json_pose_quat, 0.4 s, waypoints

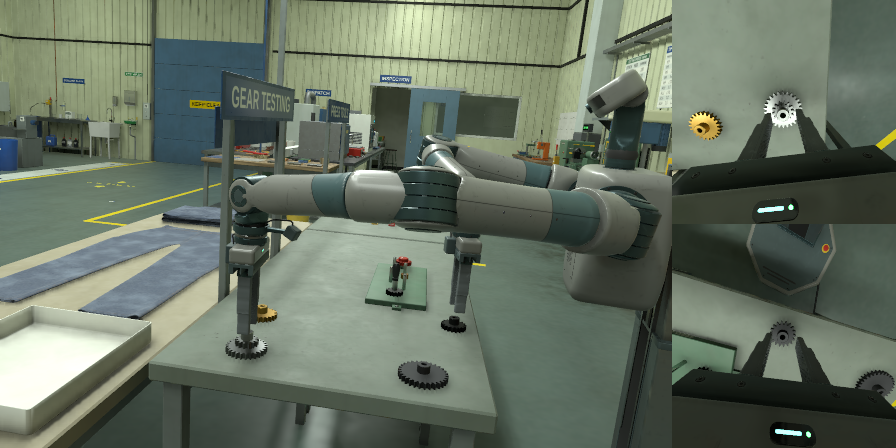R 367 124 64, 0 0 -100, -30 96 0, 44. L 744 458 61, 0 0 -100, -22 98 0, 44. Base. Camera 285 1348 471, 30 -93 -20, -94 -32 7
{"right": {"position": [0.367, 0.124, 0.064], "rotation": [0.001, -0.150, 0.989, -0.002], "gripper": 0.044}, "left": {"position": [0.744, 0.458, 0.061], "rotation": [0.001, -0.112, 0.994, -0.001], "gripper": 0.044}, "base": [0.000, 0.000, 0.000]}

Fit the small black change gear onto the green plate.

{"right": {"position": [0.370, 0.123, 0.027]}, "left": {"position": [0.744, 0.455, 0.062]}}
